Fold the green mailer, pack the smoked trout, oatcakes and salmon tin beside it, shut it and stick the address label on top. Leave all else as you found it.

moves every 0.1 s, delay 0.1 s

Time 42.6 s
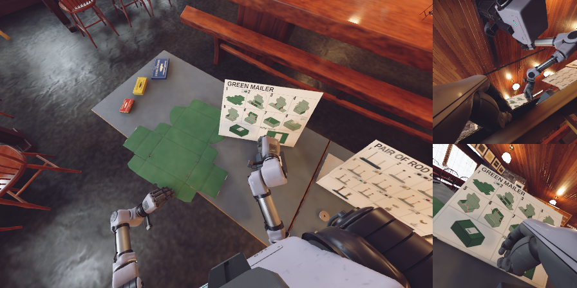C569 R558664314496592540528462588004t515537624i521557625m505557625r488557622l470558609e569644195 L450686257580529553475596485000t514461624i521449626m505449626r489450622l472452610e436647177 E475568

R516494492503516508500
R516494492503516508500
R516494492502517508500
R516494492502516508500
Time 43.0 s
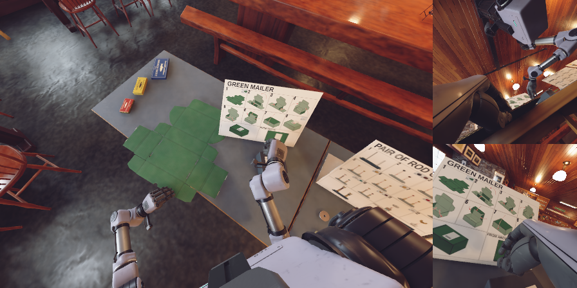C568 R564661311495589544550464579004t515537624i521557625m505557625r488557622l470558609e571642191 L450686257580529553475596485000t514461624i521449626m505449626r489450622l472452610e436647177 E475568

R516495491503516508500
R517497488503516508500
R517498486503515508500
R519499484504515508500
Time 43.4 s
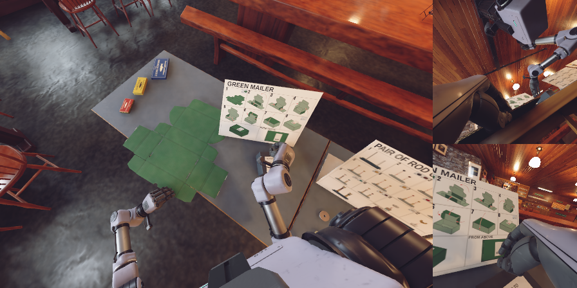C568 R572659306496587550574470559004t515537624i521557625m505557625r488557622l470558609e573641189 L450686257580529553475596485000t514461624i521449626m505449626r489450622l472452610e436647177 E475568

R522501481504516509500
R525501479504514509500
R531499477505513508500
R536498483506511507500 Lt506463478m500511494
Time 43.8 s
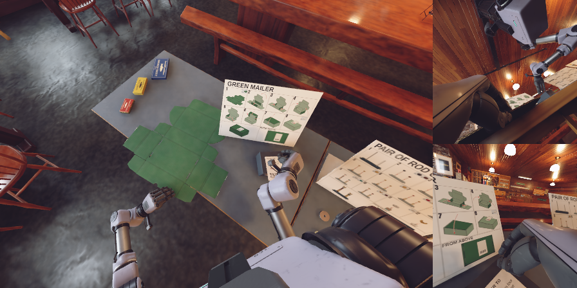C568 R581658298496583556589478539004t515537624i521557625m505557625r488557622l470558609e581636183 L450686257580529553475596485000t514461624i521449626m505449626r489450622l472452609e436647177 E475568

R540497496507510508500
R537499514506511509500
R527502532504512510500
R517504543503514511500
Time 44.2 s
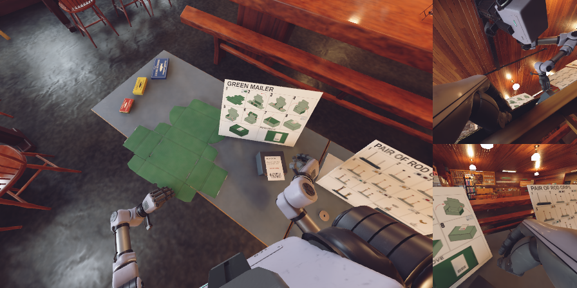C569 R597657297495576564597487523004t515537624i521557625m505556625r488557622l470558609e613625189 L450686257580529553475596485000t514461623i521449626m505448626r489450622l472452610e436647177 E475568

R511504546503514511500
R509505548502515511500
R508506548501515511500
R505504536501511508500
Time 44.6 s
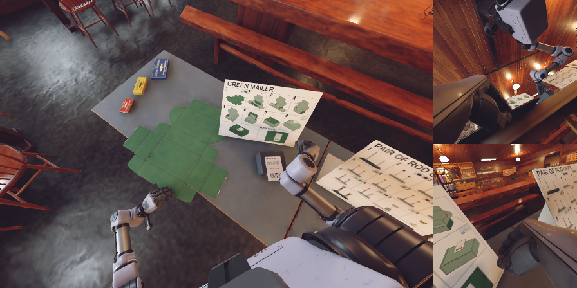C569 R603659316496572569600503502004t515537624i521557625m505556625r488557622l470558609e625628216 L450686257580529553475596485000t514461623i521449626m505448626r489450622l472452610e436647177 E475568

R502501516501505504500
hold
hold
R500500500
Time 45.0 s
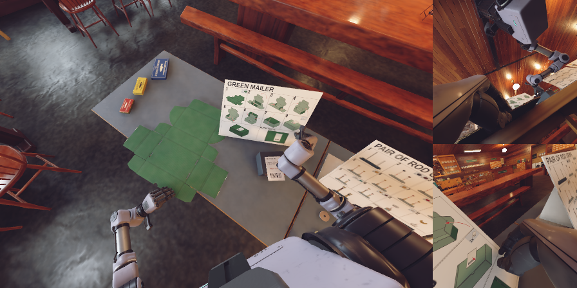C568 R605660326497571570599512492004t515537624i521557625m505556625r488557622l470558609e624631226 L450686257580529553475596485000t514461623i521449626m505448626r489450622l472452610e436647177 E475568

hold
Rt504501500i500505501m500501501
Rt527511496i502526503m500515505r500506502l500501500
Rt544528484i506560493m500546505r497530505l498509501
Rt545544469i507572478m500578490r495558497l493533497
